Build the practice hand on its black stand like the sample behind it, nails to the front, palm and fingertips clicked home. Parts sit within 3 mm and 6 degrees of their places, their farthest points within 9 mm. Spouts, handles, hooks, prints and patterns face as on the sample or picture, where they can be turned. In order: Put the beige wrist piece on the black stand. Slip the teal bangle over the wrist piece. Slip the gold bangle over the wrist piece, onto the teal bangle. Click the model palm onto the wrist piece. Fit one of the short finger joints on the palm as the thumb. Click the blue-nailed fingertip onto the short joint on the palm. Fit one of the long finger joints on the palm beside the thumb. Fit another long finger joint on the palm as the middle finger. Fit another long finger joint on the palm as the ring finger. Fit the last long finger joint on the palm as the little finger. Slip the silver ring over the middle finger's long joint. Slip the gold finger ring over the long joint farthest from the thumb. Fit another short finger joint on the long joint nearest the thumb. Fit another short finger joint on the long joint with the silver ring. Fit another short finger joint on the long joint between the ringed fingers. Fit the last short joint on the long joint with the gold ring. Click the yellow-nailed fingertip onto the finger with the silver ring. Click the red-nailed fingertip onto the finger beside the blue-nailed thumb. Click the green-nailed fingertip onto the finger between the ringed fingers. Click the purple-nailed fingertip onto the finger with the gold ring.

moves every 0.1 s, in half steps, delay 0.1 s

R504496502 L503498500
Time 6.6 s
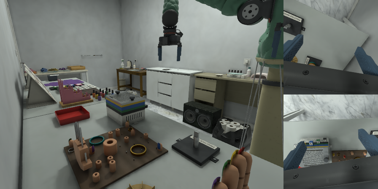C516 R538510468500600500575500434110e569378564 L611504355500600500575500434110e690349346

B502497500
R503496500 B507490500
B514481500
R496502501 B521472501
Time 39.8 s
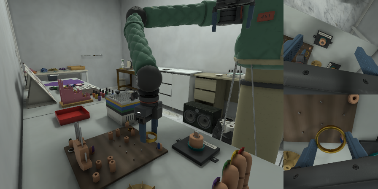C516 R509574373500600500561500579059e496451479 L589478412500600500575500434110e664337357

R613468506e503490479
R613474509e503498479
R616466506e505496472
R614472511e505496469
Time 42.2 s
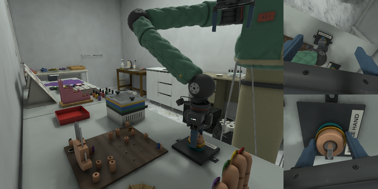C516 R551583376500600500560500580059e499457466 L589478412500600500575500434110e664337357

hold
hold
hold
R503498500500500500512
hold
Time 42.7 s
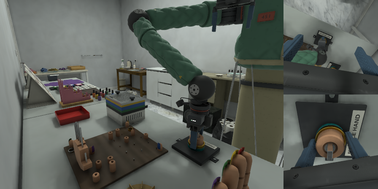C516 R551584376500600500560500580059e499458466 L589478412500600500575500434110e664337357

hold
hold
R503486500
R501464502
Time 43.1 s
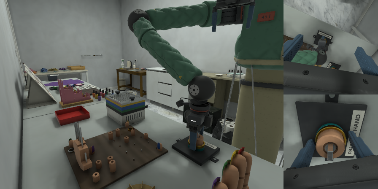C516 R551584376500600500560500580071e499458466 L589478412500600500575500434110e664337357

R493438498
R478418495500502500500
R458416494500504500500e493454522
R434428488500506500500
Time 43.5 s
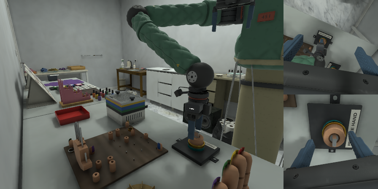C516 R548571375500600500561500579071e498452470 L589478412500600500575500434110e664337357

R415446483500506500500
R399458481500508500500
R398470482501508502500e498488513
R396474483501508502500e498490507
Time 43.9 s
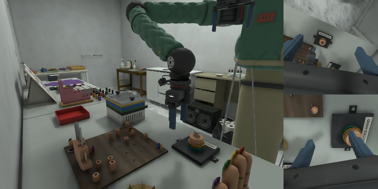C516 R529560372500600500565500576071e496445477 L589478412500600500575500434110e665338356

R397472480500508500500e500496503
R399472481500510500500
R399468481498510501500
R399472483500510503500
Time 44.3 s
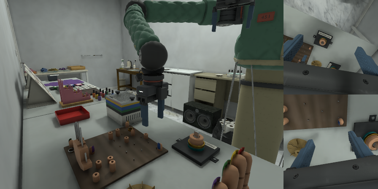C516 R507555367501600500570499572071e495442480 L589478412500600500575500434110e664337357

R395472482500510503500e503504482
R401472482500510500500e504504473
R398470482500510500500e504510471
R398472482501508502500e506514466
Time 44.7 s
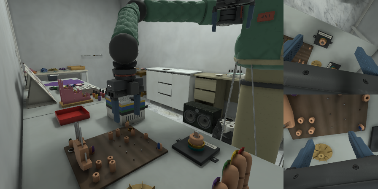C516 R485550364501600500574499567071e496441479 L589478412500600500575500434110e664337357

R398470482500508503500e506514458
R399470481498508501500e509518455
R399472481498508501500e510524447
R405480484501506502500e513530439
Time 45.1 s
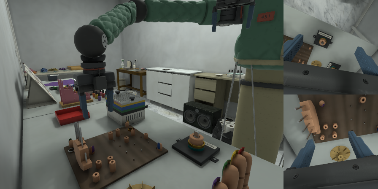C516 R463545360501600500578500562071e496442475 L589478412500600500575500434110e664337357

R425496485e516532439
R459518492500502503500e513536450
R487526498e510532463
R500516503
